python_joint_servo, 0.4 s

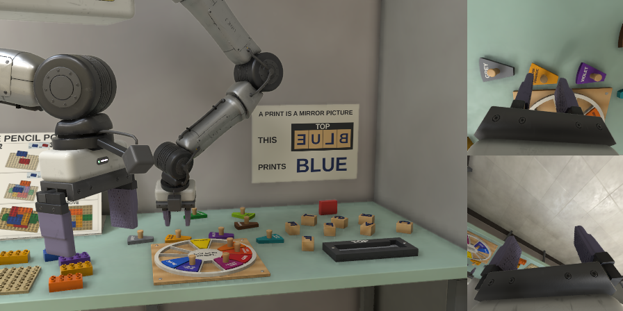R joints 50 21 -72 74 -125 78 22, 550 -104 233, 2 6 -100, 45 -89 -5, 94. L joints 4 48 -91 105 23 -71 47, 13 275 63, -32 21 -93, 54 84 0, 40. Torso joints 602. Base. Camera 1134 -282 413, -83 54 -15, 54 84 -1
right.servo_j([0.869, 0.369, -1.259, 1.290, -2.176, 1.356, 0.392])
right.gripper.move(0.094)
left.servo_j([0.069, 0.845, -1.585, 1.833, 0.404, -1.236, 0.821])
left.gripper.move(0.040)
torso.move(0.602)
base.move(0.000, 0.000, 0.000)

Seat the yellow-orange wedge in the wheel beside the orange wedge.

left.servo_j([0.070, 0.841, -1.585, 1.825, 0.404, -1.232, 0.816])
